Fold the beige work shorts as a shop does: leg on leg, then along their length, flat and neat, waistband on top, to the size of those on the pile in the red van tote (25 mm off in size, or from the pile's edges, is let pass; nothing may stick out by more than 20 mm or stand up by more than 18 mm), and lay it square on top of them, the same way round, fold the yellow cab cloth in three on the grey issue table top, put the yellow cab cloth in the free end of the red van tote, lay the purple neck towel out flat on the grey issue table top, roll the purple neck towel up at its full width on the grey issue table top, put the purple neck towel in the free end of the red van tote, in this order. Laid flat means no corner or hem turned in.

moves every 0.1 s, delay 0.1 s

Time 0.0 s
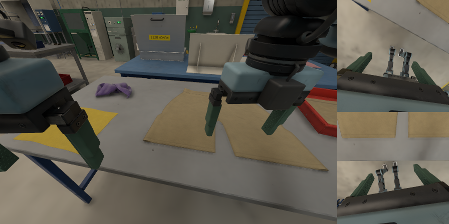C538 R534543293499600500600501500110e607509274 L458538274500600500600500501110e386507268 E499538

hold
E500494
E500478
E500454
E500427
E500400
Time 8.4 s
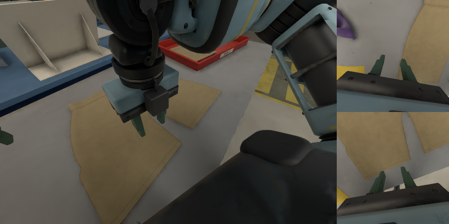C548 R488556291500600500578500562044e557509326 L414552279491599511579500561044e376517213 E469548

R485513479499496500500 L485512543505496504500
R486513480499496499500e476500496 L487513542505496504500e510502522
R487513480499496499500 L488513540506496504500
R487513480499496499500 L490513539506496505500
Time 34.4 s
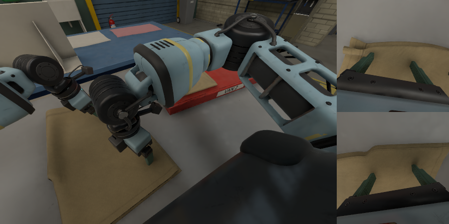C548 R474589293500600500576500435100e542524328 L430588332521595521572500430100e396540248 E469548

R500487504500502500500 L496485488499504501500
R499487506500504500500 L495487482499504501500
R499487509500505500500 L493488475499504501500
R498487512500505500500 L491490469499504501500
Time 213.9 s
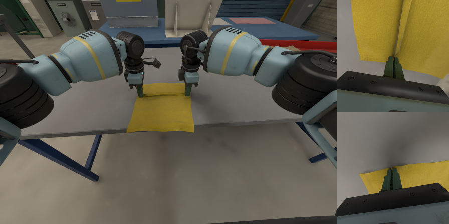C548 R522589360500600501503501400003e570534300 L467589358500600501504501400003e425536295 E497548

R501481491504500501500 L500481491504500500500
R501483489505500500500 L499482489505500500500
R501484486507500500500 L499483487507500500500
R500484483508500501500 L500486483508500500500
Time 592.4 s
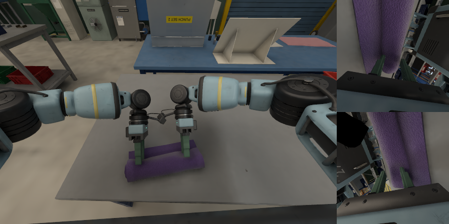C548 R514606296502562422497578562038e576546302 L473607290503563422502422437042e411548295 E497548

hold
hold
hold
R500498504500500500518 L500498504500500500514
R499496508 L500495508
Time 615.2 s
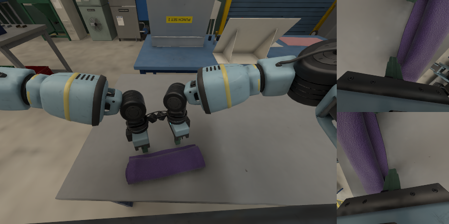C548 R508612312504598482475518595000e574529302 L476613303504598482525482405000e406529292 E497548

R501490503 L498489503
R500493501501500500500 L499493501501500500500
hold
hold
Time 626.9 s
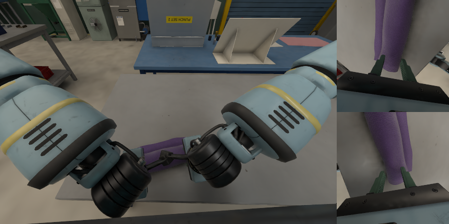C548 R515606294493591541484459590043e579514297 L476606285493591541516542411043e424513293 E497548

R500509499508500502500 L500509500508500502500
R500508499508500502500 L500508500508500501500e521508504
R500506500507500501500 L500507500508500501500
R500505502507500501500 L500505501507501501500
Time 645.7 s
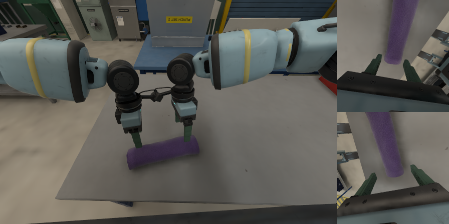C548 R511592312504598478481522596095e578515298 L473592304504598479520479404067e403516288 E497548

R501512489509498502500 L503511490509498502500
R500512492508498502500e502493497 L502513492508498502500
R500514494507499502500 L502515495507499502500
R500516496506499501500 L501516496506500501500
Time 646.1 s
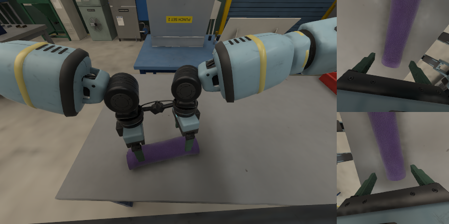C548 R511596308501600492477509597095e580512296 L475596299502600492523492403094e405512287 E497548

R500515497505500501500 L501515497505500501500
R500513498503500501500 L500513498503500501500
R500508499 L500507500
hold
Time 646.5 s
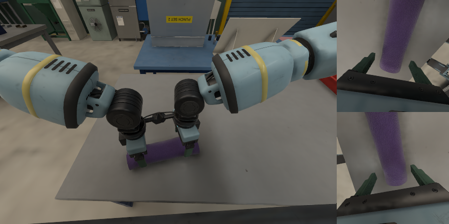C548 R511602306500600499477501597095e579513296 L475603298500600499523499403094e408513289 E497548

hold
hold
R500503501 L500504500501500500500
R500507501501500500500 L500508500
R500511501 L500511500
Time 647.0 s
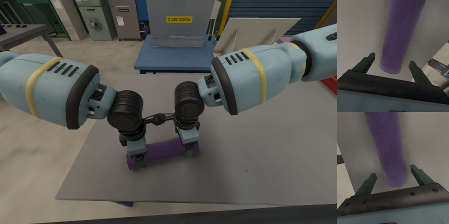C548 R511604306500600499477501597095e579513297 L475604298500600500523500403094e408513289 E497548

R500512500 L500512500
R500514501e495506503 L500514500e506506504
R499515501e495506503 L500515500e505506504
R499514501e495507503 L500514500e505508504
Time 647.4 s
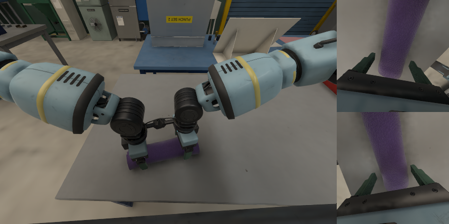C548 R511609307500600500477500597095e578516298 L475609298500600500523500403094e409516291 E497548

R500513500e497508503 L500514500e502507503
R500511500e498506502 L500511500
R500509501e497506502 L500509500
R500504501e498503501
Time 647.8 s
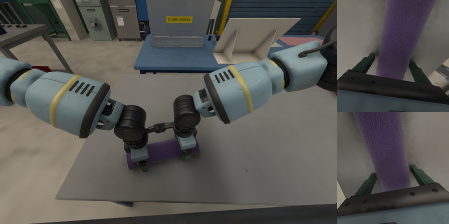C548 R511615307500600500477500597095e576519299 L475615298500600500523500403094e411519292 E497548

L500502500
hold
hold
R500500500500500500495 L500499500500500500495
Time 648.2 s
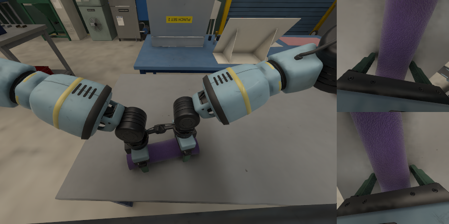C548 R511616307500600500477500597095e576520299 L475617298500600500523500403094e411520292 E497548

hold
R500500500500500500495 L500500500500500500495
L500500500500500500495
R500500500500500500495
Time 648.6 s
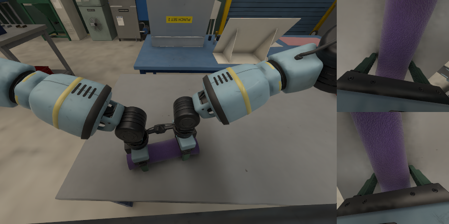C548 R511616307500600500477500597085e576520299 L475616298500600500523500403089e411520292 E497548

L500500500500500500495
R500500500500500500495
L500500500500500500495
R500500500500500500495
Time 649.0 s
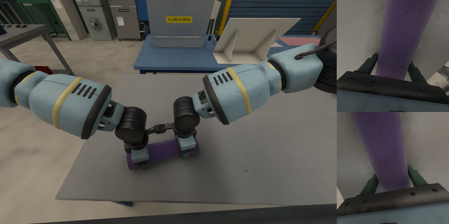C548 R511616307500600500477500597075e576520299 L475616298500600500523500403079e411520292 E497548

L500500500500500500495
R500500500500500500495
L500500500500500500495
R500500500500500500495
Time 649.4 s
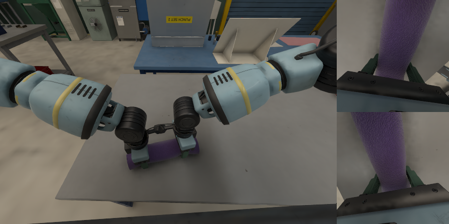C548 R511616307500600500477500597065e576520299 L475616298500600500523500403069e411520292 E497548

L500500500500500500495
R500500500500500500495
L500500500500500500495
R500500500500500500495
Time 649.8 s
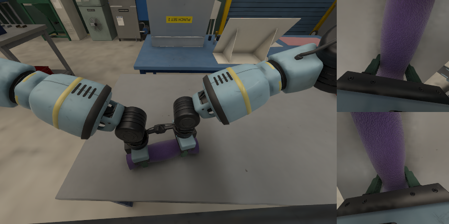C548 R511616307500600500477500597056e576520299 L475616298500600500523500403060e411520292 E497548

L500500500500500500495
R500500500500500500495
L500500500500500500495
R500501500500500500497
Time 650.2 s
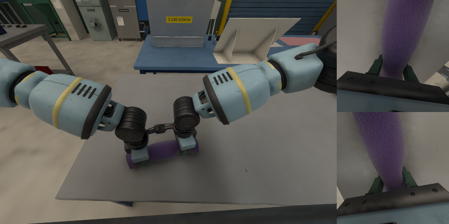C548 R511616307500600500477500597046e576520299 L475616298500600500523500403050e411520292 E497548

L500500500500500500497
hold
R500500500
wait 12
R500500500500500500497 L500500500500500500497
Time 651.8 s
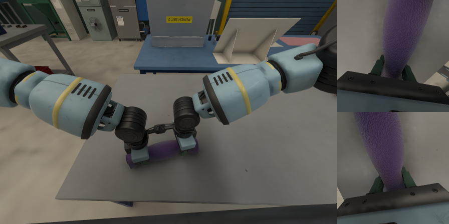C548 R511616307500600500477500597044e576520300 L475616298500600500523500403043e411520292 E497548

hold
R500500500500500500497
L500501500500500500497
R500500500500500500497
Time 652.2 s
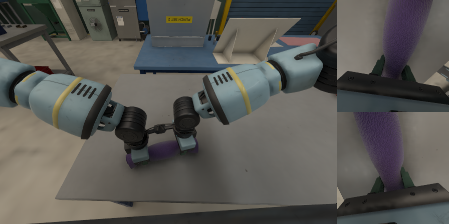C548 R511616307500600500477500597039e576520300 L475616298500600500523500403038e411520292 E497548

L500500500500500500497
R500500500500500500497
hold
R500500500500500500497
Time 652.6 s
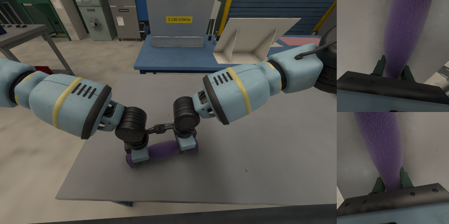C548 R511616307500600500477500597034e576520299 L475616298500600500523500403037e411520292 E497548

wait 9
R500498500 L500497500
R500494500 L500494501
R500490500 L500491501500500500497
R500489500500500500497 L500489500
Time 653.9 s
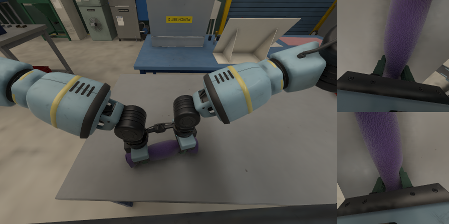C548 R511614307500600500477500597034e576519299 L475615298500600500523500403036e411519292 E497548

R500488501 L500487500500500500497
R500487501500500500497 L499487501
R500487501 L499487501
R500488501 L500488501
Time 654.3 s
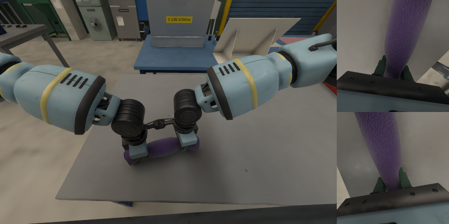C548 R511609307500600500477500597031e578517298 L475609298500600500523500403033e409517291 E497548

R500489500e501492497 L500490501
R500492500e499494498 L500492500
R500496500e499497499
hold
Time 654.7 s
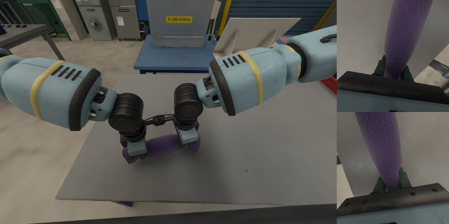C548 R511605307500600500477500597031e579514297 L475605298500600500523500403033e408514290 E497548

R500500500
hold
hold
hold
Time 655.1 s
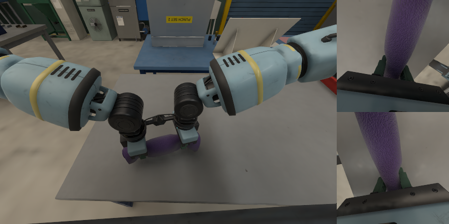C548 R511605307500600500477500597031e579514297 L475605298500600500523500403033e408514289 E497548

L500499501
R500497502500501500500 L500497504500501500500
R500494504 L500494506500502500500
R501491506500502500500 L500491509500502500500
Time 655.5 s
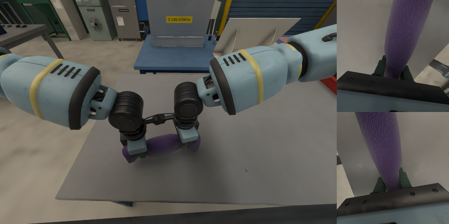C548 R511604308500600500478500597031e579513297 L475604299500600500523500403033e408514289 E497548

R501489508500503500500 L500489511500502500500
R501488509500503500500 L500488512500503500500e502494498
R501487509500503500500 L501487513500503500500
R501486510500503500500 L501486514500503500500
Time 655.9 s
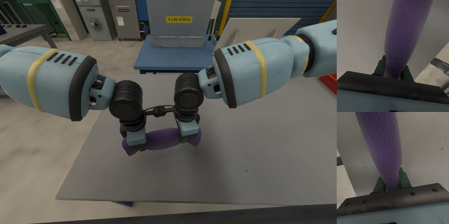C548 R512599311500600500481500598031e580512296 L475600304500600500519500402033e408512289 E497548

R501485510500503500500 L500485515500504500500
R501485511500504500500 L500484516500504500500
R501484511500504500500e500493497 L500484516500504500500
R501484511500504500500e499490496 L500484516501504500500
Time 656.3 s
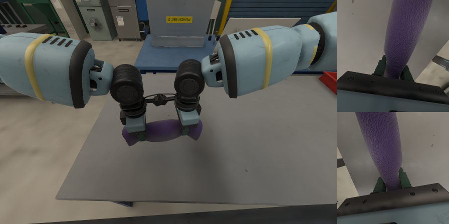C548 R512593316500600499487501599031e581510295 L475593310500600500513500401033e408511288 E497548

R501485510500503500500e499493497 L500485516501503501500
R501486510500503500500 L501485515500503500500
R501487509500503500500 L501487514500503500500
R500487509501503500500 L500488513500503500500
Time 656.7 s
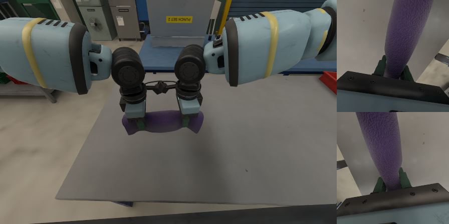C548 R513586320499600499492501600031e581507294 L476586317500600500508500400033e408510288 E497548

R500489507500503499500 L500489511500503500500
R500490506500502500500 L500490509
R501492505500502500500 L500493507500502500500e504496500
R501496503500501500497 L500496504
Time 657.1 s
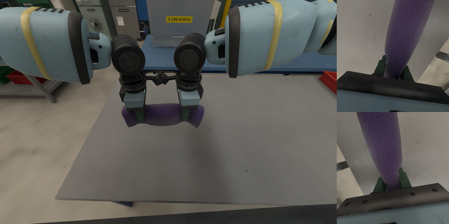C548 R513581323500600500495500600031e581506293 L476582321500600500505500400033e409509288 E497548

R500499501
R500501500500500500500
R500500500 L500500500
hold
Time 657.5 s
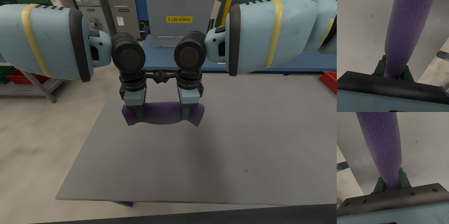C548 R513581324500600499496501600029e581506293 L476581322500600500504500400033e410509288 E497548

hold
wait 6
B501499500
B501498500
B500496499
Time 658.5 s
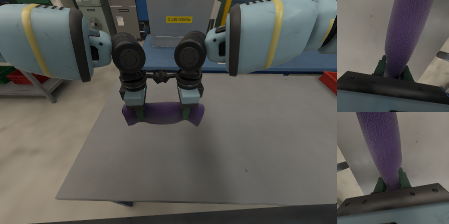C548 R513581324500600500496500600029e581506293 L476581322500600500504500400033e410509288 E497548

R500500500 B500495499
B501494499
B501494500
B501492499
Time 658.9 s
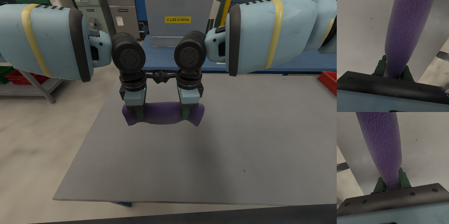C548 R513581324500600500496500600029e581506293 L476581322500600500504500400033e410509288 E497548

B501491499
B501490499
B501489499
B501488498
